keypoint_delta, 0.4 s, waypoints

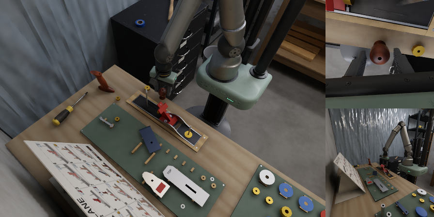R 19 770 640, 0 100 0, -91 0 41, 54. Base. Camera 1639, 2 82 57, 100 -3 0

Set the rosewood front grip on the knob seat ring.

R500508500500501499500501499 B500500500
